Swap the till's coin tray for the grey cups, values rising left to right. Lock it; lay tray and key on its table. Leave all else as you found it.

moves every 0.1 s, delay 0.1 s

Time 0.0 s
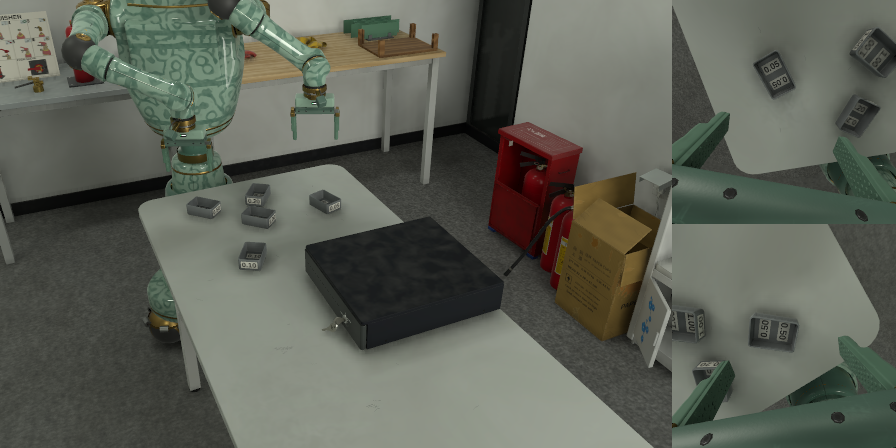C531 R398706668500600500400500499110e331623678 L488689688500600499400500498110e431591684

hold
R500500501
R503500504502502498500
R507500510505505495500e497503500
R512499515507509493500e496504500 L500499501
R517498520510512490500e494506499
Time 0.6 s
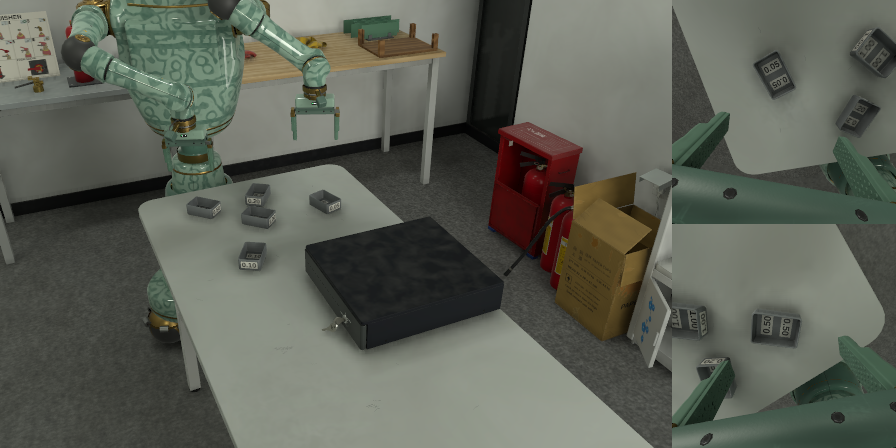C531 R400706671505600505400505504110e330624678 L488689688500600499400500498110e431591684

R522496525514516487500e492509499
R526492528518520485500e490511500
R531485530522524484500e489513500
R534479530527528483500e485515501
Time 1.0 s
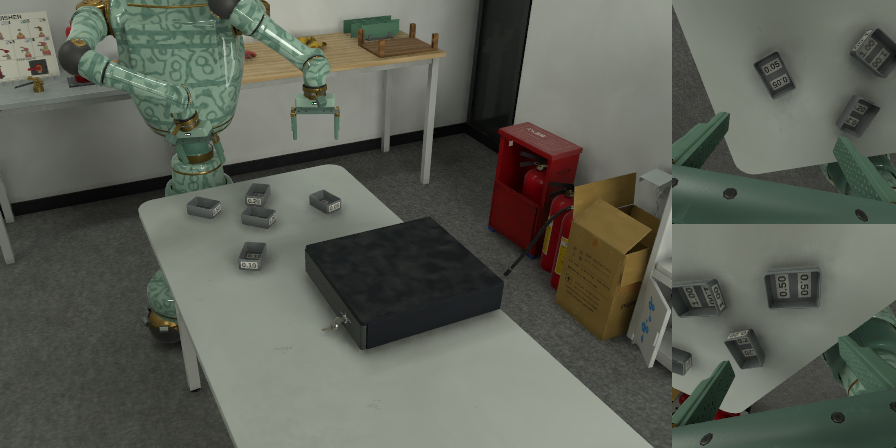C531 R410703681528593522408520533110e326628678 L488689688500600499400500498110e431591684

R536471526531532483500e484516501
R537462520536536483500e483517502
R536455511541539483500e481520503
R532448498546541484500e480521505
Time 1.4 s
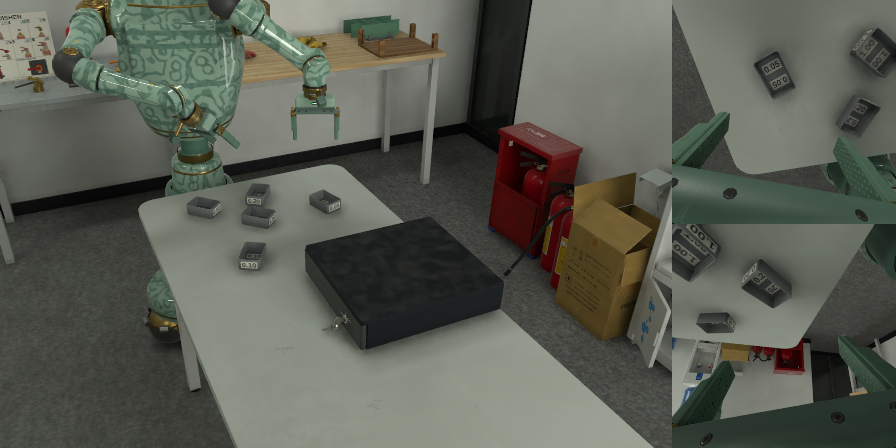C531 R426690691564566539441510580110e320635678 L488689688500600499400500498110e431591684

R526446484551542485500e479522506
R517447469555543486500e479523507
R507452454559543486500e478523509
R496459440561543486500
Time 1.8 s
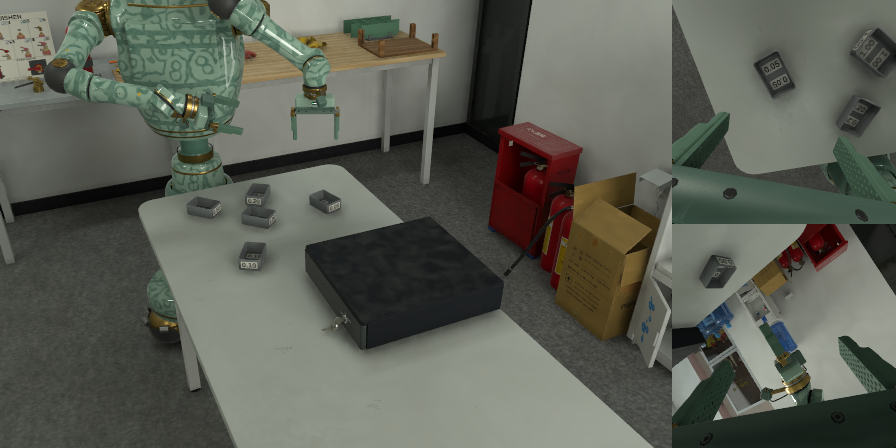C531 R435667682595523521494448585110e311643681 L488689688500600499400500498110e431591684

R484471429562543486500
R471484424563543485500
R459498423561543484500e480517511
R450510428558543483500e482514510
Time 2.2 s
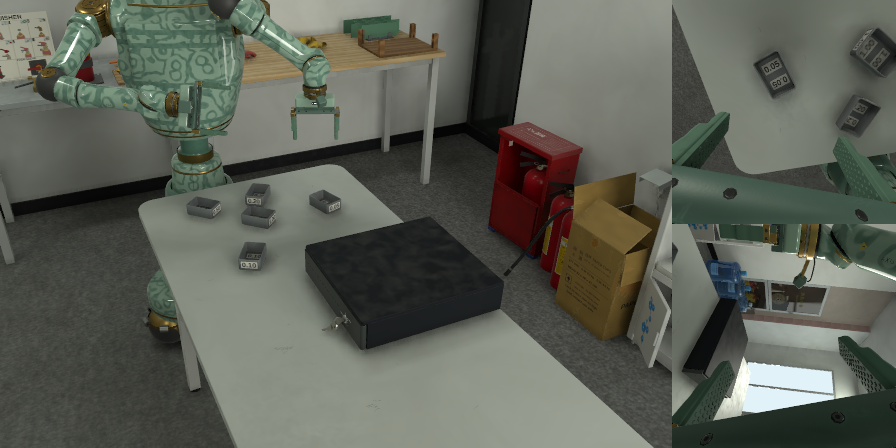C531 R426657651595506469508400505110e302649685 L488689688500600499400500498110e431591684

R443519436554542483500e484511509
R438526448551540484500e484509509
R437531461547539486500e486508508
R437534474543538487500e487506507
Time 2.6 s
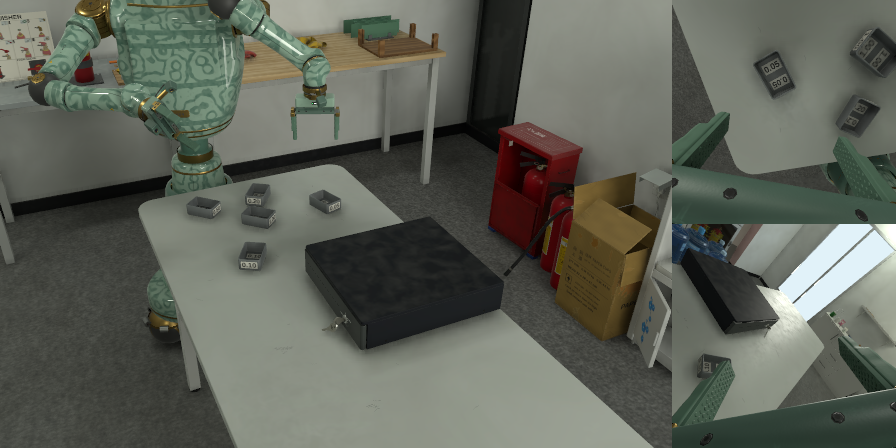C531 R402666626567527431466428439110e295653689 L488689688500600499400500498110e431591684

R439534486538537489500e488505507
R443532496534534491500e489504507
R448529504531531492500e490503506
R453525509527528494500e491502505
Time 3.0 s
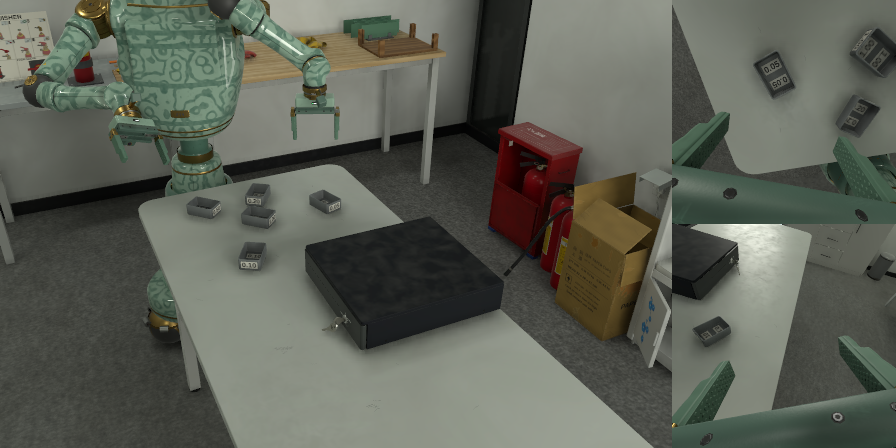C531 R377681622537559428425474440110e290655692 L488689688500600499400500498110e431591684

R459521512523525496500
R464516513520522497500
R470513513516519499500
R475510512513515500500
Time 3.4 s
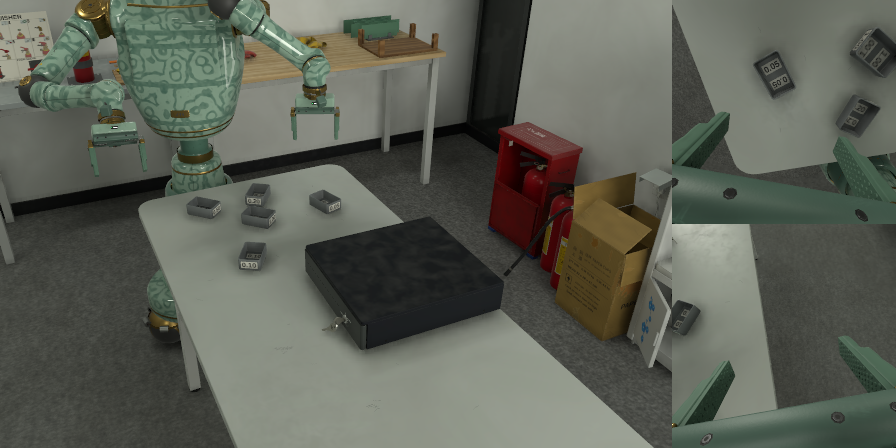C531 R360689627518579441406496465110e286655694 L488689688500600499400500498110e431591684

R480507510510512500500
R486504508507509500500e498502503
R492502506505505500500e500503502
R497501503
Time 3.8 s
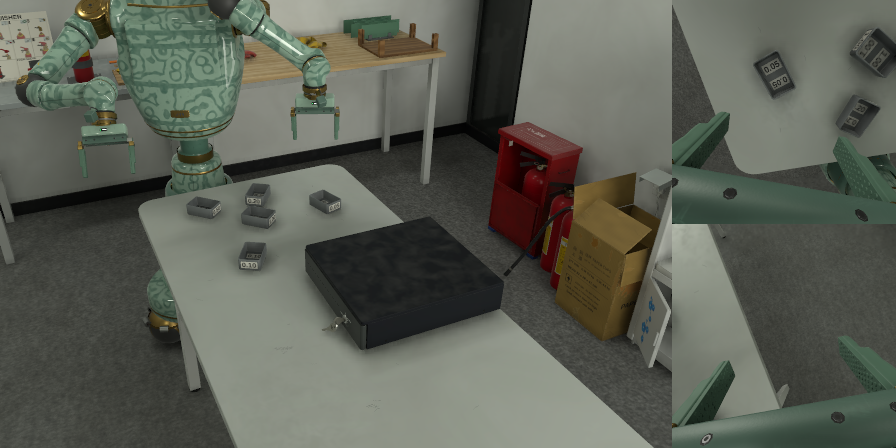C531 R352692631510586450402500480110e285656695 L488689688500600499400500498110e431591684

hold
hold
hold
hold
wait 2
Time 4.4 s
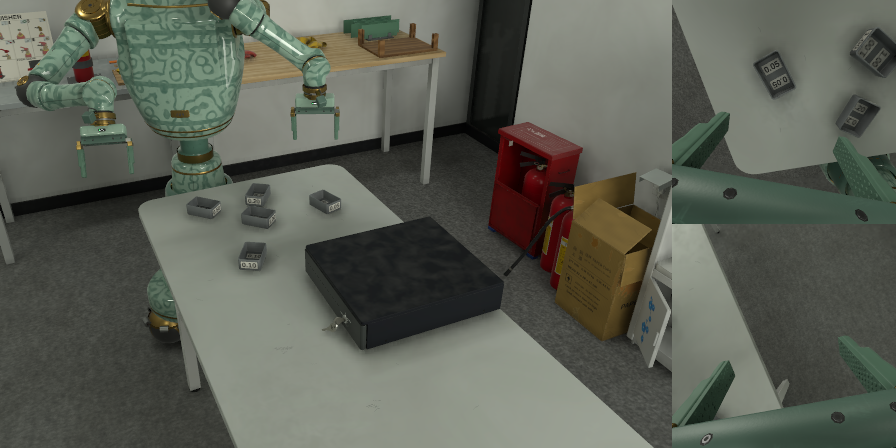C531 R352692631510587451402500481110e285656695 L488689688500600499400500498110e431591684

L500500502
L502500505501500500500
L504501507502500499500e500507498
L505501509502500499500e498510497
L506501512503501499500e497513496
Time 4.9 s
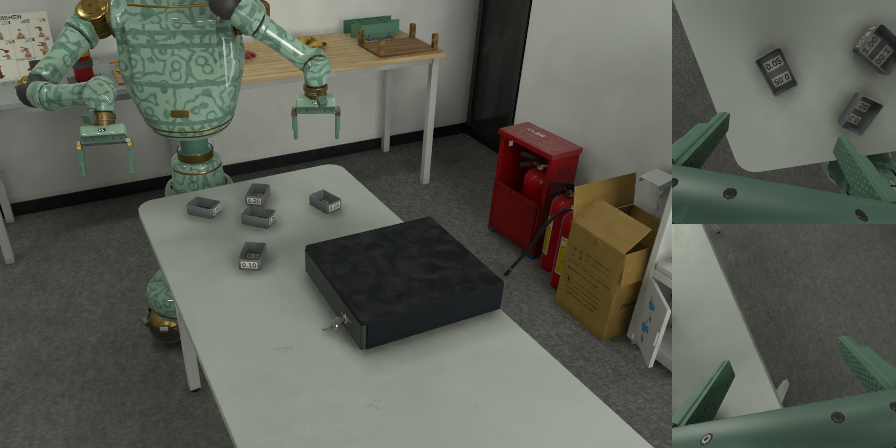C531 R352692631510587451402500481110e285656695 L489690690501600501400501499110e431593683

L507501515503501499500e499513496
L509500517504501498500e499515496
L510500519504500498500e498518496
L511499520505501498500e497522495
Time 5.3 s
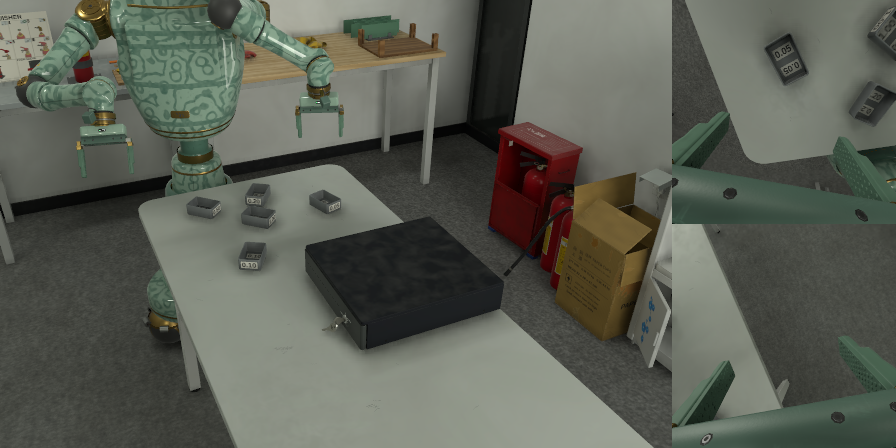C531 R352692631510587451402500481110e285656695 L492690696503600506400503500110e430599681

L511499522505502497500e498524496
L512498522505502497500e497526496
R499499500 L512496522506502497500e498528497
L512494523506503496500e496531498
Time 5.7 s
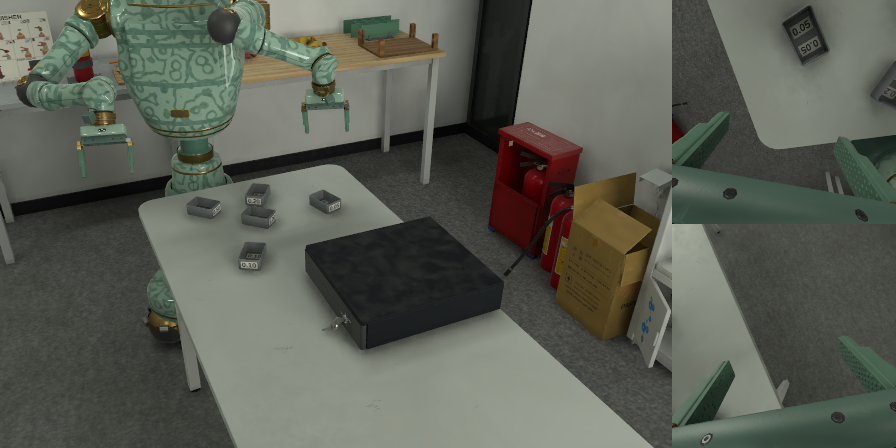C531 R352692631510587451402500481110e285656695 L498689705507599513400507502110e429610679

L512492523506504495500e496533500
L512491521506504495500e495535501
L512490519506505495500e495537503
L511489517506507495500e495539505
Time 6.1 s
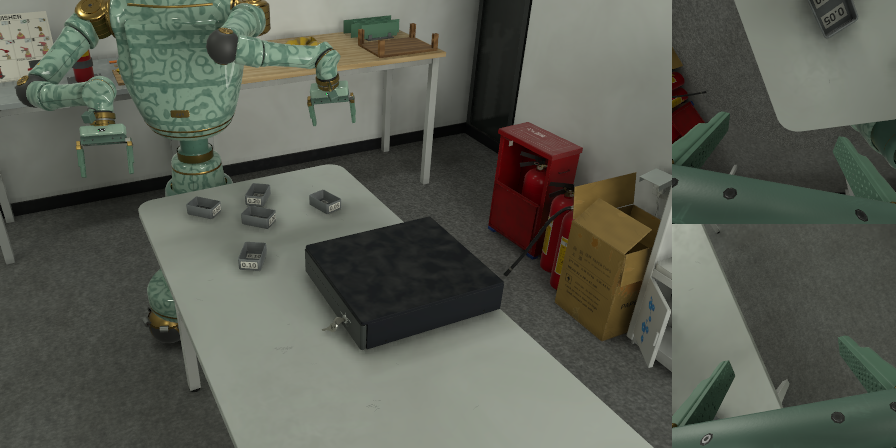C531 R352692631510587451402500481110e285656695 L503686715515596522401513509110e427625680

L510488515506508495500e494540507
L508487511506509494500e495542511
L507487507506511494500e492543514
L505487503506513494500e492543517
